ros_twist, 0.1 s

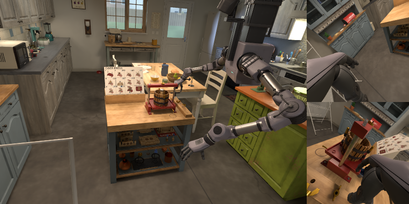R 374 -586 910, -4 4 -100, 93 36 -2, 41, tips 15 8 124, 24 85 126, 5 43 74, -11 40 66, -27 38 60. L 331 483 951, 0 0 -100, -100 0 0, 96, tips 15 12 123, 26 -105 124, 5 -106 125, -16 -106 122, -40 -102 103. Base. Camera 537 1291 1653, 4 -90 -43, -99 -8 7

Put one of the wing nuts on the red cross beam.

right_twist: {linear: {x: -0.060, y: 0.022, z: -0.163}, angular: {x: -0.07, y: -0.13, z: -0.26}}
right_gripper: {position: 0.043}
right_thumb: {thumb_x: 0.000, thumb_y: 0.000, thumb_z: 0.000}
right_index: {index_x: 0.000, index_y: 0.000, index_z: 0.000}
right_middle: {middle_x: 0.000, middle_y: 0.000, middle_z: 0.000}
right_ring: {ring_x: 0.000, ring_y: 0.000, ring_z: 0.000}
right_little: {little_x: 0.000, little_y: 0.000, little_z: 0.000}
left_twist: {linear: {x: 0.000, y: 0.000, z: 0.000}, angular: {x: 0.00, y: 0.00, z: 0.00}}
left_gripper: {position: 0.096}
left_thumb: {thumb_x: 0.000, thumb_y: 0.000, thumb_z: 0.000}
left_index: {index_x: 0.000, index_y: 0.000, index_z: 0.000}
left_middle: {middle_x: 0.000, middle_y: 0.000, middle_z: 0.000}
left_ring: {ring_x: 0.000, ring_y: 0.000, ring_z: 0.000}
left_little: {little_x: 0.000, little_y: 0.000, little_z: 0.000}
cmd_vel: {linear: {x: 0.000, y: 0.000}, angular: {z: 0.00}}
